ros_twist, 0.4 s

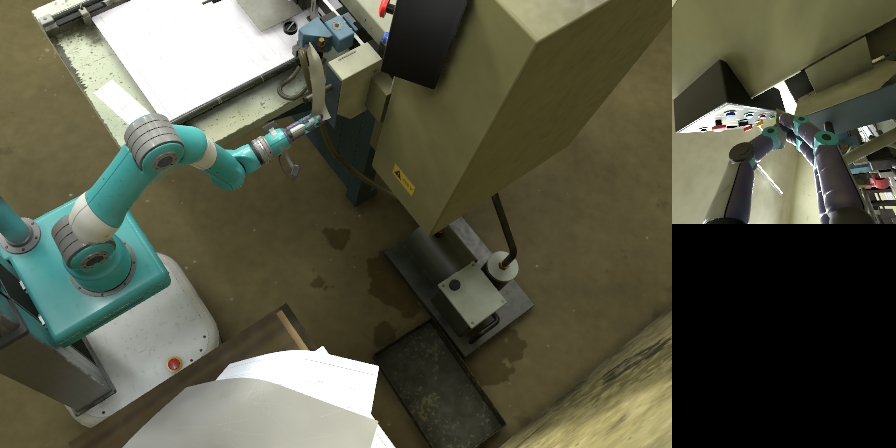R 616 -36 942, 98 -8 20, 22 45 -87, 0, tips 0 -2 123, 10 2 123, -10 5 124. Camera 107 -651 2163, 30 28 -91, 81 -58 8

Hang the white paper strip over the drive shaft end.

twist: {linear: {x: 0.019, y: -0.006, z: -0.006}, angular: {x: -0.65, y: -0.22, z: 0.02}}
gripper: {position: 0.000}
thumb: {thumb_x: 0.000, thumb_y: 0.000, thumb_z: 0.000}
index: {index_x: 0.000, index_y: 0.000, index_z: 0.000}
middle: {middle_x: 0.000, middle_y: 0.000, middle_z: 0.000}
